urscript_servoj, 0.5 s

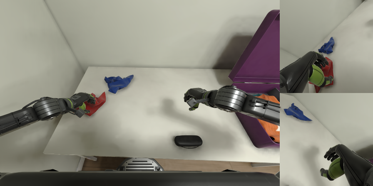R joints 60 76 -74 138 42 -68 63, 386 -253 212, 1 -2 -100, 99 11 1, 36, tips 15 21 124, 21 73 126, 4 72 125, -13 73 122, -27 75 109. L joints 27 81 -52 132 33 -46 54, 396 275 169, 11 -4 -99, -97 23 -11, 40, tips 15 -20 125, 21 -74 125, 4 -74 125, -13 -75 122, -28 -77 110. Torso joints 474. Base. Head 0 52. Camera 97 0 676, 62 0 -79, 0 -100 0
servoj([1.0496, 1.3289, -1.2930, 2.4139, 0.7304, -1.1815, 1.0982]) # right
rq_move(158) # right
set_thumb([0.015, 0.021, 0.124]) # right
set_index([0.021, 0.073, 0.126]) # right
set_middle([0.004, 0.072, 0.125]) # right
set_ring([-0.013, 0.073, 0.122]) # right
set_little([-0.027, 0.075, 0.109]) # right
servoj([0.4767, 1.4082, -0.9022, 2.3073, 0.5765, -0.8108, 0.9472]) # left
rq_move(150) # left
set_thumb([0.015, -0.020, 0.125]) # left
set_index([0.021, -0.074, 0.125]) # left
set_middle([0.004, -0.074, 0.125]) # left
set_ring([-0.013, -0.075, 0.122]) # left
set_little([-0.028, -0.077, 0.110]) # left
set_torso([0.474])
set_base([0.000, 0.000, 0.0000])
set_head([0.0011, 0.9060])

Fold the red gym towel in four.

servoj([0.3894, 1.2950, -0.9097, 2.1091, 0.3980, -0.8650, 1.1425]) # left
rq_move(149) # left
set_thumb([0.015, -0.019, 0.125]) # left
set_index([0.021, -0.074, 0.126]) # left
set_middle([0.004, -0.075, 0.125]) # left
set_little([-0.028, -0.077, 0.109]) # left
set_head([-0.0011, 0.9072])
